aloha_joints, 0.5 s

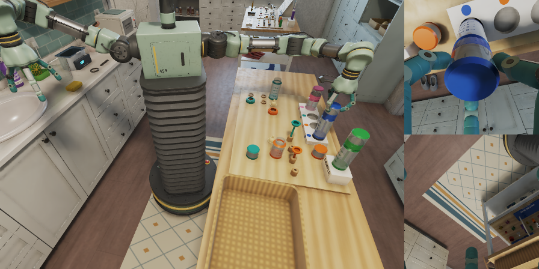R joints 6 117 10 107 -99 119 70, 321 -468 393, 0 0 -100, 0 100 0, 142, tips 0 -82 147, 71 41 147, -71 41 147. L joints 72 86 -60 67 -140 125 112, 339 703 220, 0 0 -100, -100 6 0, 51, tips 0 34 146, 30 -16 146, -29 -17 146. Torso joints 431. Base. Camera 1047 31 780, -73 8 -68, 12 99 0
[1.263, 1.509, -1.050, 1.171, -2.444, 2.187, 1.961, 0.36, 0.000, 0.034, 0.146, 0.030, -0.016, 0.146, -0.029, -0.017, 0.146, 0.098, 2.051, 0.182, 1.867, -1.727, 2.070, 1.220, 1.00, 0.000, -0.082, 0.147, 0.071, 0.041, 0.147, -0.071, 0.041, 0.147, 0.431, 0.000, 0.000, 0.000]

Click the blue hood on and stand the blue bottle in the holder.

[1.193, 1.518, -1.066, 1.180, -2.338, 2.065, 2.036, 0.26, 0.000, 0.018, 0.141, 0.010, -0.005, 0.138, -0.009, -0.006, 0.138, 0.098, 2.050, 0.182, 1.867, -1.727, 2.070, 1.220, 1.00, 0.000, -0.082, 0.147, 0.071, 0.041, 0.147, -0.071, 0.041, 0.147, 0.431, 0.000, 0.000, 0.000]
